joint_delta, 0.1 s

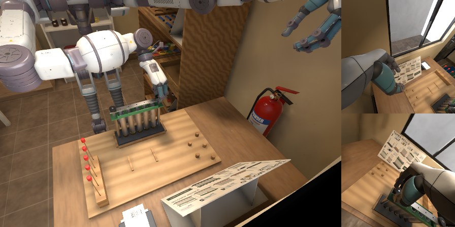R joints 87 7 -93 113 40 -96 98, 510 230 246, 1 0 -100, 100 10 1, 20, tips 21 37 152, 33 77 153, 9 79 154. L joints 101 37 -19 27 59 -106 -12, 809 542 597, -26 -47 -85, -96 21 18, 42, tips 22 -27 153, 30 -89 155, 6 -89 154. Torso joints 561. Base. Camera 1145 -17 807, -63 32 -71, 41 91 4

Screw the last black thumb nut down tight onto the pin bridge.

R502507499505500520477487t500500500m500500500 L499500500501500500501501t500500500i500501500m500499501 B500500500
